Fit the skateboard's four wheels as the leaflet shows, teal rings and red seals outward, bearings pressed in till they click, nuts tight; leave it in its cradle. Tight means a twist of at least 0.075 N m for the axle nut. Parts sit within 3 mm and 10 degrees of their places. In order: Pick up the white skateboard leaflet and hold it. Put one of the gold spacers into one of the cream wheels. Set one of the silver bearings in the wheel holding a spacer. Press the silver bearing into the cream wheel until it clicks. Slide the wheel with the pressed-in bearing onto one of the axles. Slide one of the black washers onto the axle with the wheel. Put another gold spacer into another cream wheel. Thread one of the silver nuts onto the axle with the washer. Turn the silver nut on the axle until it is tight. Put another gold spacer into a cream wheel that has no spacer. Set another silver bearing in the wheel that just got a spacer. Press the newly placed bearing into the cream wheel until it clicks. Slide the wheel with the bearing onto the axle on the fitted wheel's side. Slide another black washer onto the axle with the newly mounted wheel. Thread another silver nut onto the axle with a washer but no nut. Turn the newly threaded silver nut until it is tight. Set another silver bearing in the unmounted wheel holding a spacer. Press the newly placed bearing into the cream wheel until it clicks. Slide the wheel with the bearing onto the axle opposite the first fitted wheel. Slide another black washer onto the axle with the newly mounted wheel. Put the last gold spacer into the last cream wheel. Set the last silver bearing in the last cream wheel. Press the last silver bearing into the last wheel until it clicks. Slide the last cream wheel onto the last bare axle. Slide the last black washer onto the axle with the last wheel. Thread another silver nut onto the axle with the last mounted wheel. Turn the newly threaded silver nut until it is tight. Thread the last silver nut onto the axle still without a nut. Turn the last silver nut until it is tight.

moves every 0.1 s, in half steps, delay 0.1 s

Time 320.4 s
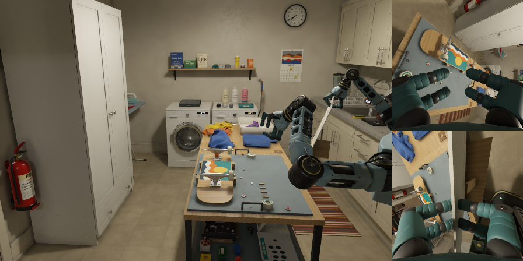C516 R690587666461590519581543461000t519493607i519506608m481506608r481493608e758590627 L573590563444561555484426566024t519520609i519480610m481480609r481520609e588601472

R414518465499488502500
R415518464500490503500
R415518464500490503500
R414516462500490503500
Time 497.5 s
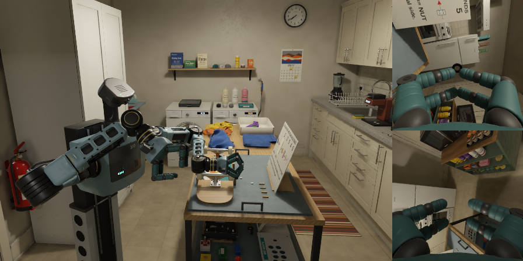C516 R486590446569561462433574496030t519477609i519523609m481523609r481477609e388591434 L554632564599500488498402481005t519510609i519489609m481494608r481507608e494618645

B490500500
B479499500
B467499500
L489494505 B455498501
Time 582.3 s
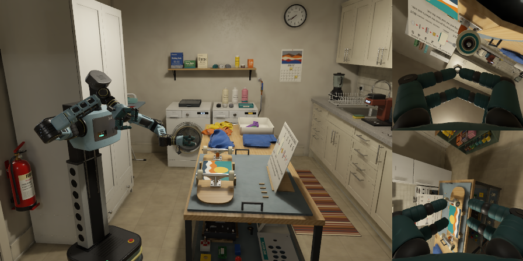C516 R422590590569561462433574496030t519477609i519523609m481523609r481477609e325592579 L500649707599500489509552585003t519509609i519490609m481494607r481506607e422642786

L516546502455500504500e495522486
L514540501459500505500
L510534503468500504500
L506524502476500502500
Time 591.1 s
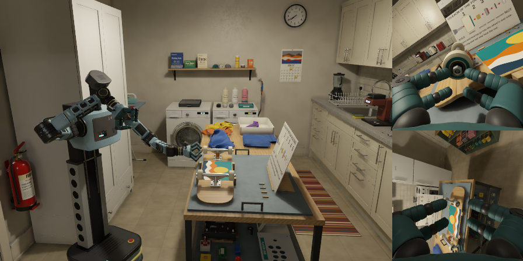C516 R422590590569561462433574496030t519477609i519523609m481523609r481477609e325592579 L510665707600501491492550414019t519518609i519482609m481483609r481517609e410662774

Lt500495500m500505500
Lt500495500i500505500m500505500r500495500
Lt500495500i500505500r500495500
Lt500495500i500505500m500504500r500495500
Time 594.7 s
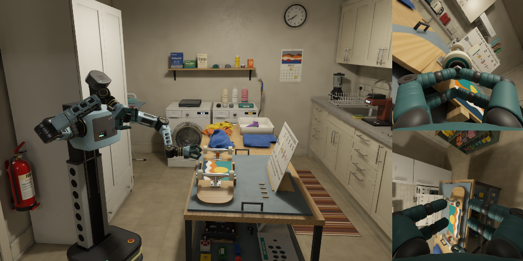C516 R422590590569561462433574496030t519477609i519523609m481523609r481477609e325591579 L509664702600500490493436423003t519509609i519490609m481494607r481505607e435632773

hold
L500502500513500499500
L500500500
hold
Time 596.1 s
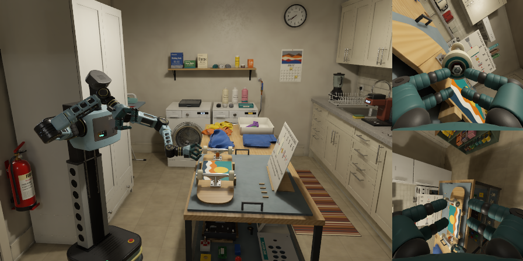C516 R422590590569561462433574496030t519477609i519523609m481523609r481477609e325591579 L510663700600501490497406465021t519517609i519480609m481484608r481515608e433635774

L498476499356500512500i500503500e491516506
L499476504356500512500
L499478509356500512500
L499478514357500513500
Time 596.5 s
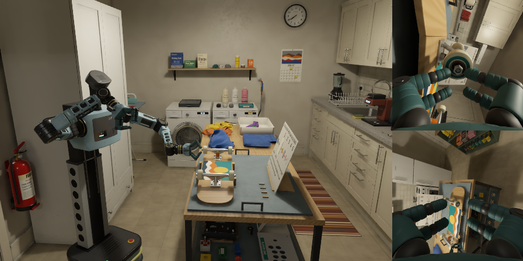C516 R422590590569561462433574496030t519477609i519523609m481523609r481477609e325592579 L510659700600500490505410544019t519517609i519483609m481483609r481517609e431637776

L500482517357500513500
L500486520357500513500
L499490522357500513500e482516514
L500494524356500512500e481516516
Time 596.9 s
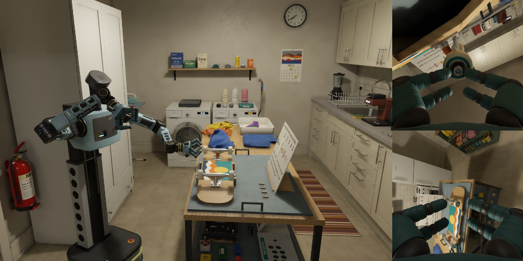C516 R422590590569561462433574496030t519477609i519523609m481523609r481477609e325592579 L510657703599501490509461592018t519517609i519483609m481483609r481517609e429640778

L500498524356500512500e481518513
L500504524356498512500e477522511
L499508522357500513500
L499512519357500513500
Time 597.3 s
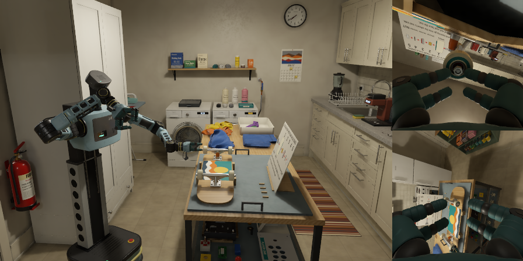C516 R422590590569561462433574496030t519477609i519523609m481523609r481477609e325592579 L510657707600500490508550586018t519517609i519483609m481483609r481517609e424644781

L498516516357500513500
L499518512357498513500
L500520510363498512500e473538493
L498514506401500507500
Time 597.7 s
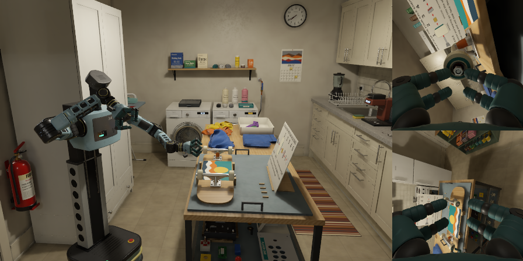C516 R422590590569561462433574496030t519477609i519523609m481523609r481477609e325592579 L510660709600501490502597524018t519517609i519483609m481483609r481517609e419650781

hold
L497502500480500500500
hold
hold
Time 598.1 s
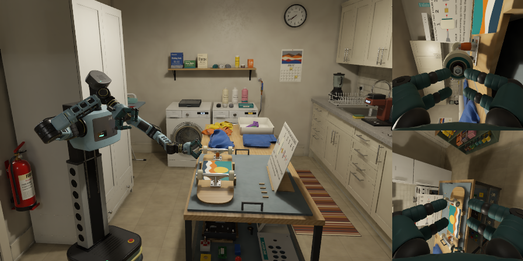C516 R422590590569561462433574496030t519477609i519523609m481523609r481477609e325592579 L510661709600500490500600500018t519517609i519483609m481483609r481517609e418651781

L499498502
Lt500495500i500504500m500505500r500495500
hold
Lt500495500i500505500r500495500
Lt500495500i500505500m500505500r500495500
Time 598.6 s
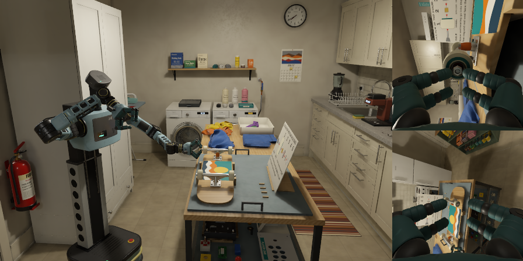C516 R422590590569561462433574496030t519477609i519523609m481523609r481477609e325592579 L511661709600500490500600500011t519513609i519486609m481487609r481514609e418651781

Lt500495500i500504500m500505500r500495500
Lt500495500i500504500m500505500r500495500
Lt500501500i500499500m500505500r500495500
Lm500505500r500495500
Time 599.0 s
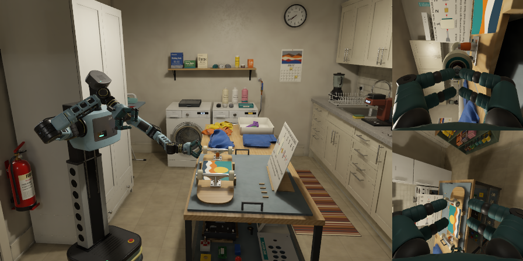C516 R422590590569561462433574496030t519477609i519523609m481523609r481477609e325592579 L510661709600500490500600500004t519509609i519489609m481492609r481508609e418651781

Lt500497498i500504498m500503498r500497498
Lt500494496i500509495m500506494r500494494
L500496500516500499500t500491495i500512492m500509491r500491491
L500490500542500496500
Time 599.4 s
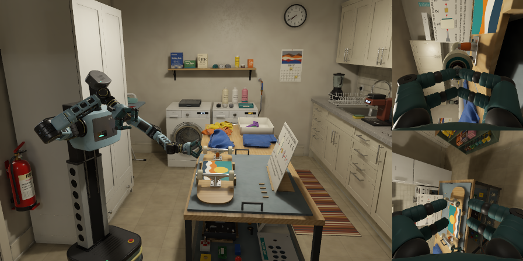C516 R422590590569561462433574496030t519477609i519523609m481523609r481477609e325592579 L510661709600500490500600500003t519509609i519490608m481494608r481506608e418651781

L500486497577500492500m500508494
L499480494611500489500r500492494
L498478489635500487500e531464498
L499478484650500487500e534462495
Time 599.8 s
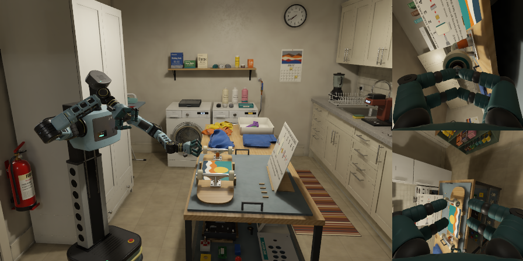C516 R422590590569561462433574496030t519477609i519523609m481523609r481477609e325592579 L510659709599500490505585552003t519509609i519490609m481495607r481505607e421647782

L500482480654500485500e533464489
L498486476655500486500e531470485
L499492474654500485500e528476481
L499496474655500486500e528478478
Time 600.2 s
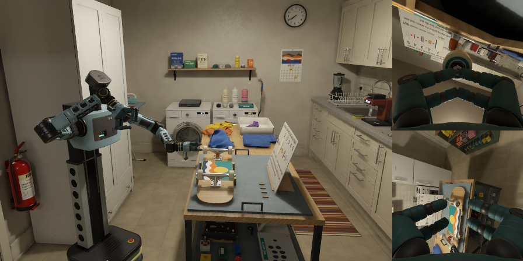C516 R422590590569561462433574496030t519477609i519523609m481523609r481477609e325591579 L510657706599500490510526596003t519509609i519490609m481495607r481505607e425643781

L499502474655500486500e526480477
L498508476655500486500e525482476
L498514479654500485500e522482476
L498518482654500485500
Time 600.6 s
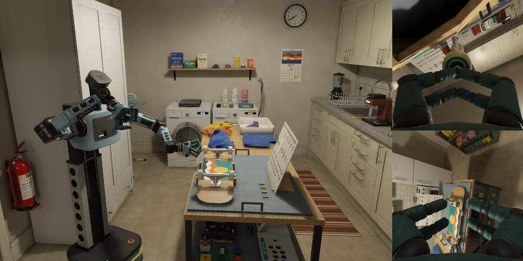C516 R422590590569561462433574496030t519477609i519523609m481523609r481477609e325592579 L510657702600500490508442581003t519509609i519490609m481495607r481505607e429639778

L498520486655502486500
L500524490655500486500
L500524497655500486500
L500524503655500486500
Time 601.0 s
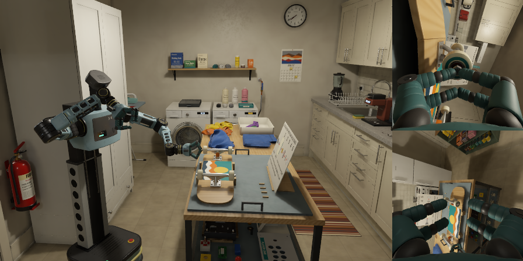C516 R422590590569561462433574496030t519477609i519523609m481523609r481477609e325591579 L509661700600500490500400497003t519509609i519490609m481495607r481505607e432636774

L501524508655500486500e516476492
L501522513654500488500e515474493
L501516513629500489500e512476497
L500510510583500494500
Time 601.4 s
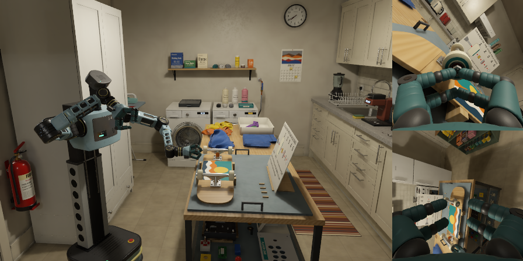C516 R422590590569561462433574496030t519477609i519523609m481523609r481477609e325592579 L510664702600500490492436423003t519509609i519490609m481495607r481505607e435632773

hold
hold
hold
hold
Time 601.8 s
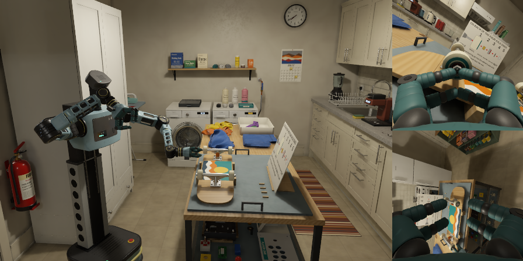C516 R422590590569561462433574496030t519477609i519523609m481523609r481477609e325592579 L510665702600500490491451413003t519509609i519490609m481495607r481505607e435631773

L500500500497500500500t500494496i500509494m500506496r500494496
L500500500494500501500t500498499i500503498m500502499r500498499
L500500497486500502500t500501500i500499500m500499500r500501500
L501498496470500503500t500504500i500496500m500497500r500503500
L500494493434500506500t500506500i500494500m500495499r500505499
L500486490398500508500t500509500i500490500m500491500r500509500
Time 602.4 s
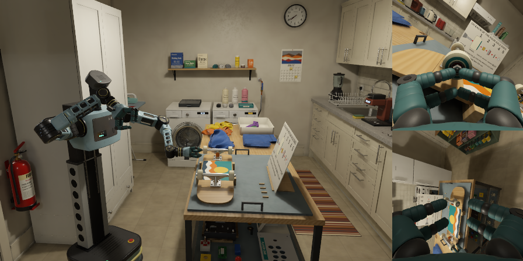C516 R422590590569561462433574496030t519477609i519523609m481523609r481477609e325592579 L510665702600500490492445417005t519510609i519489609m481493608r481507608e435631773

L497480490371500511500t500506500i500493500m500491501r500509501
L496476492360500513500t500503500i500498500
L495476496357500513500e489518505
L497476500357500513500m500498501e489516505
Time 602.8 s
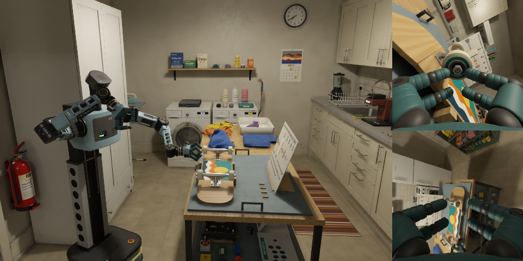C516 R422590590569561462433574496030t519477609i519523609m481523609r481477609e325592579 L510663700599500490497406466021t519518609i519481609m481484608r481516608e433635774

L499478504357500513500e489514509
L499478509357500513500
L499478514356498512500
L500480517356498512500
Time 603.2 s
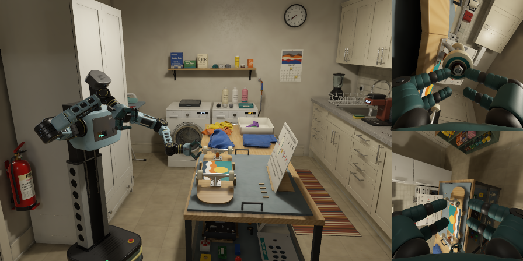C516 R422590590569561462433574496030t519477609i519523609m481523609r481477609e325592579 L510659700599501490506415553019t519518609i519482609m481483609r481517609e431638776

L500486520356498512500
L499490522357500513500e481516516
L501494523359500511500e481516516
L501498523357500510500e479518515
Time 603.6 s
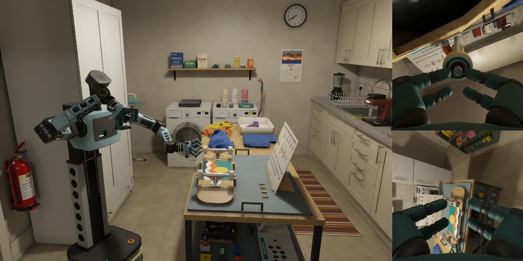C516 R422590590569561462433574496030t519477609i519523609m481523609r481477609e325592579 L510656704600501490510481598019t519518609i519482609m481483609r481517609e427641779

L501504523356500512500e476524512
L499508522356500512500e476526510
L499512519357500513500
L498516516357500513500
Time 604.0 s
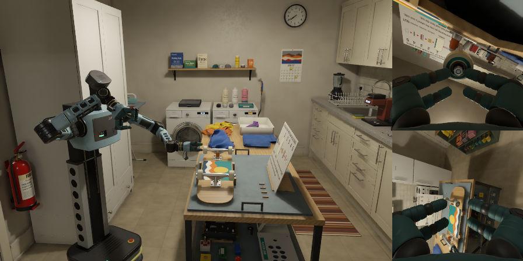C516 R422590590569561462433574496030t519477609i519523609m481523609r481477609e325592579 L511657707600500490508558581019t519518609i519482609m481483609r481517609e423645781

L498518513357500513500
L497520510363500512500
L498514506401498507500e480526493
Le490514493
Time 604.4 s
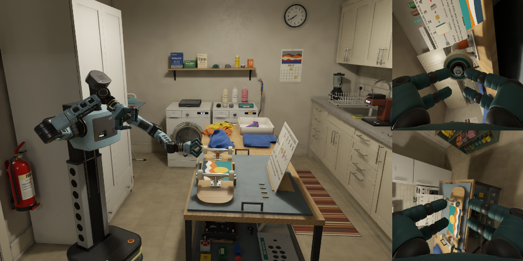C516 R422590590569561462433574496030t519477609i519523609m481523609r481477609e325592579 L511660709599501490501599515019t519517609i519482609m481483609r481517609e418651781

L499502502
L499500502496500499500
hold
hold
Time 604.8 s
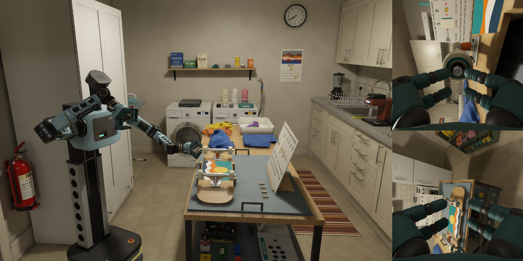C516 R422590590569561462433574496030t519477609i519523609m481523609r481477609e325591579 L511661709600500490500600500019t519517609i519482609m481483609r481517609e418651781

hold
Lt500495500i500505500m500505500r500495500
hold
Lt500495500m500505500
Lt500495500i500505500m500505500r500495500
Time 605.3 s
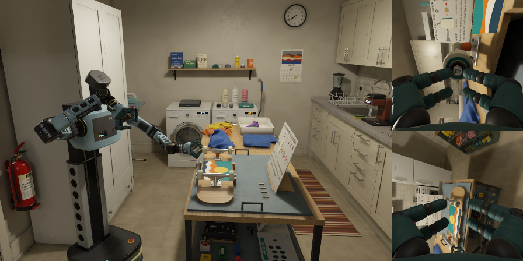C516 R422590590569561462433574496030t519477609i519523609m481523609r481477609e325591579 L511661709600500490500600500011t519513609i519486609m481486609r481513609e418651781

Lt500495500i500505500m500505500r500495500
Lt500495500i500505500m500505500
Lt500501500i500499500m500505500r500495500
Li500499500m500505500r500495500
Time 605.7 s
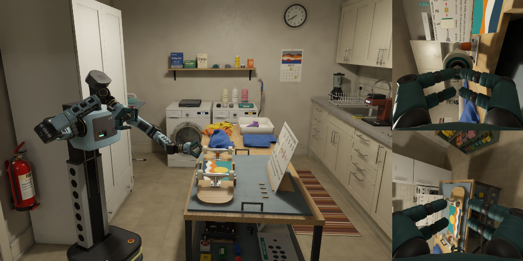C516 R422590590569561462433574496030t519477609i519523609m481523609r481477609e325591579 L510661709600500490500600500004t519509609i519490609m481491609r481509609e418651781

Lt500498499i500502499m500501499r500499500
Lt500495497i500507496m500505495r500496496
Lt500496498i500505497m500503496r500498497
Lt500496498m500503497
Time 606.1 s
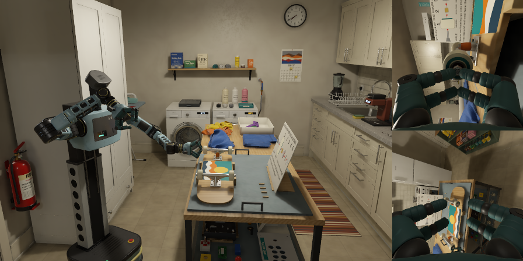C516 R422590590569561462433574496030t519477609i519523609m481523609r481477609e325591579 L510661709600500490500600500003t519509609i519490609m481494608r481506608e418651781

L500496500516500499500i500505497r500498498
L500492500541500498500i500506497m500503498r500497498
L500486497576500493500t500495497i500507496m500504497r500496497
L499480494611500489500
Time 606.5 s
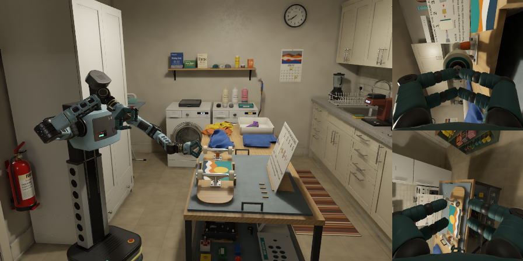C516 R422590590569561462433574496030t519477609i519523609m481523609r481477609e325591579 L510660709600500490501599512003t519509609i519490609m481494608r481506608e419650781

L500478490637500488500t500494496i500508495m500505496r500495496
L499480484650500487500e534462495
L498482482654500485500i500509494m500506496r500494496e534464490
L499486477654500485500e532468486
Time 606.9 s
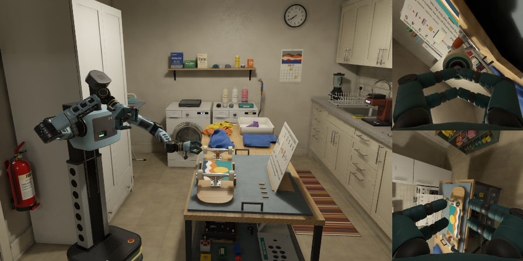C516 R422590590569561462433574496030t519477609i519523609m481523609r481477609e325591579 L510657707600500490508556583003t519509609i519490609m481494607r481506607e424644781

L498492476655500486500t500493495i500510493m500507495r500493495e529474484
L499498474655500486500e528478478
L499504474655500486500t500492494i500511492m500508494e526480477
L498508476655500486500
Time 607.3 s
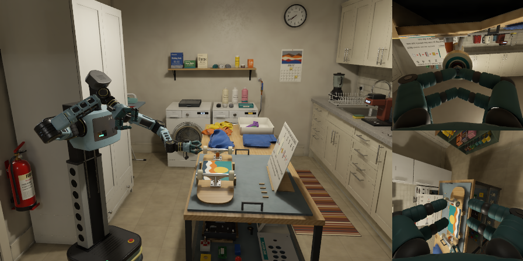C516 R422590590569561462433574496030t519477609i519523609m481523609r481477609e325592579 L510657703600500490509472596003t519509609i519490609m481495607r481506607e428640779

L498514479655500486500
L498518482655500486500
L499520487655502486500
L500522493655502486500
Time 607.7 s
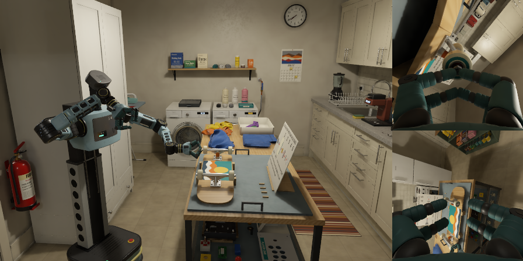C516 R422590590569561462433574496030t519477609i519523609m481523609r481477609e325592579 L510659700600500491504408540003t519509609i519490609m481495607r481506607e431637775

L500524497655502486500e518476486
L500524503654500485500
L501522508654500485500
L501520513655500486500
